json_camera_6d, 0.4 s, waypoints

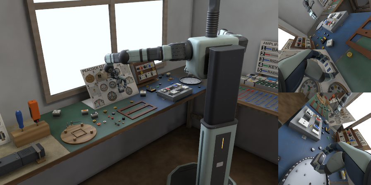R 437 -172 2094, 1 92 40, -97 11 -22, 40, tips 13 13 104, 20 65 105, 5 65 105, -8 36 47. L -129 -35 1818, 2 92 40, -70 30 -65, 40, tips 12 -12 105, 20 -64 105, 5 -65 105, -8 -35 48. Base. Camera 800, -2 -92 -40
{"right": {"position": [0.437, -0.172, 2.094], "rotation": [0.244, 0.385, -0.890, -0.970, 0.109, -0.219], "gripper": 0.040, "thumb": [0.013, 0.013, 0.104], "index": [0.020, 0.065, 0.105], "middle": [0.005, 0.065, 0.105], "ring": [-0.008, 0.036, 0.047]}, "left": {"position": [-0.129, -0.035, 1.818], "rotation": [0.716, 0.264, -0.646, -0.698, 0.302, -0.650], "gripper": 0.040, "thumb": [0.012, -0.012, 0.105], "index": [0.020, -0.064, 0.105], "middle": [0.005, -0.065, 0.105], "ring": [-0.008, -0.035, 0.048]}, "base": [0.000, 0.000, 0.000]}

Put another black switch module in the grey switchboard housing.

{"right": {"position": [0.437, -0.172, 2.094], "rotation": [0.244, 0.385, -0.890, -0.970, 0.109, -0.219], "gripper": 0.024, "thumb": [0.015, 0.035, 0.099], "index": [0.019, 0.054, 0.103], "middle": [0.005, 0.054, 0.102], "ring": [-0.008, 0.036, 0.047]}, "left": {"position": [-0.083, -0.091, 1.812], "rotation": [0.824, 0.207, -0.528, -0.567, 0.342, -0.750], "gripper": 0.024, "thumb": [0.015, -0.042, 0.096], "index": [0.018, -0.049, 0.102], "middle": [0.005, -0.050, 0.100], "ring": [-0.008, -0.036, 0.047]}, "base": [0.000, 0.000, 0.000]}
